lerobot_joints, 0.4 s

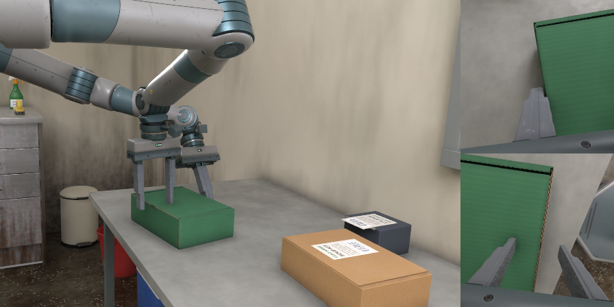R joints 93 11 -119 105 -97 62 5, 525 1 87, 4 0 -100, -100 0 -4, 72. L joints 70 21 -90 69 100 -54 -52, 698 3 56, 0 -53 -85, -100 0 0, 0. Torso joints 789. Base. Camera -23 -1005 434, 60 77 -19, 79 -61 4
{"right_j1.pos": 92.9, "right_j2.pos": 11.4, "right_j3.pos": -119.2, "right_j4.pos": 104.6, "right_j5.pos": -97.4, "right_j6.pos": 61.7, "right_j7.pos": 4.7, "right_grip.pos": 56, "left_j1.pos": 70.0, "left_j2.pos": 21.2, "left_j3.pos": -89.8, "left_j4.pos": 68.6, "left_j5.pos": 100.0, "left_j6.pos": -54.4, "left_j7.pos": -51.9, "left_grip.pos": 0, "t1.pos": 789.2, "forward.pos": 0.0, "left.pos": 0.0, "turn_left.pos": 0.0}

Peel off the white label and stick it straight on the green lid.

{"right_j1.pos": 100.1, "right_j2.pos": 12.4, "right_j3.pos": -120.6, "right_j4.pos": 107.7, "right_j5.pos": -100.2, "right_j6.pos": 68.5, "right_j7.pos": 12.0, "right_grip.pos": 48, "left_j1.pos": 73.7, "left_j2.pos": 24.1, "left_j3.pos": -87.8, "left_j4.pos": 69.5, "left_j5.pos": 101.8, "left_j6.pos": -59.2, "left_j7.pos": -54.6, "left_grip.pos": 0, "t1.pos": 789.7, "forward.pos": -0.1, "left.pos": 0.0, "turn_left.pos": 0.0}
